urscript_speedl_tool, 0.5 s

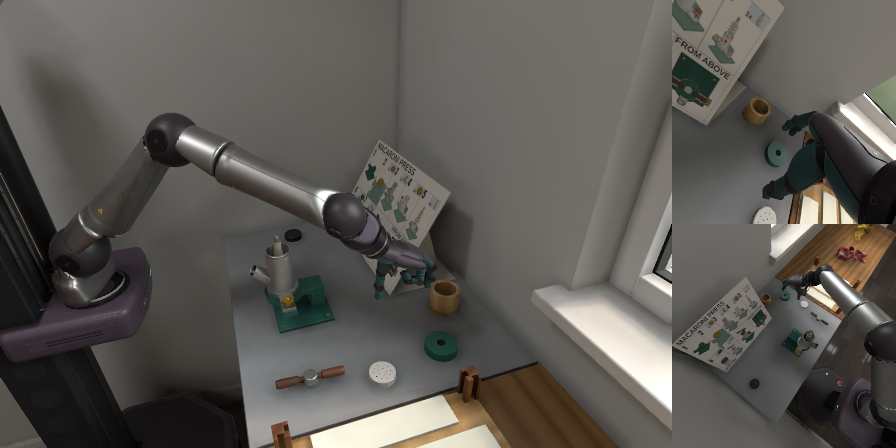R 109 548 680, 5 100 2, 95 -5 30, 89, tips 15 -5 124, 24 99 126, 6 99 125, -10 40 66, -22 39 59. Base. Camera 700, -3 50 87, 100 5 0

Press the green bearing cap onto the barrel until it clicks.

speedl(in_tool([-0.074, 0.092, 0.140, 0.08, 0.01, 0.27]), a=5)
rq_move(19)
set_thumb([0.000, 0.000, 0.000])
set_index([0.000, 0.000, 0.000])
set_middle([0.000, 0.000, 0.000])
set_ring([0.000, 0.000, 0.000])
set_little([0.000, 0.000, 0.000])
set_base([0.000, 0.000, 0.000])
